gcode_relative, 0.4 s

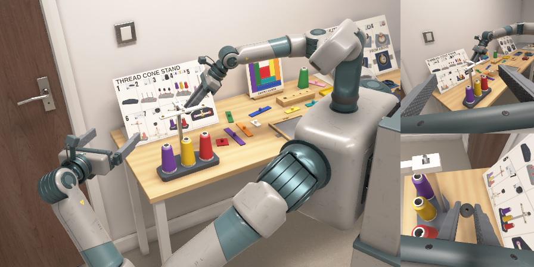R 741 -158 199, 45 48 -75, 73 -68 0, 28. L 557 340 395, 36 -93 -9, -93 -36 3, 128. Base. Camera -315 947 1019, 57 -63 -52, -76 -64 -6

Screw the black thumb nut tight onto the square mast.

T1 G91 G1 X-16.3 Y14.7 Z76.7 A0.1 B0.0 C-6.6 S0.6
